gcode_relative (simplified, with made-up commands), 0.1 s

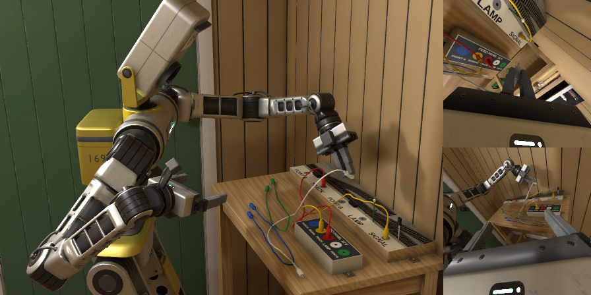R 223 -280 279, 55 82 -18, 81 -57 -14, 110. L 581 20 197, 32 -60 -73, 72 -35 60, 11. Base. Camera 393 -1587 872, -9 93 -35, 100 8 -3

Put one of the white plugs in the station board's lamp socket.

T2 G91 G1 X9.8 Y10.6 Z-4.4 A-4.4 B3.9 C6.6 S0.0
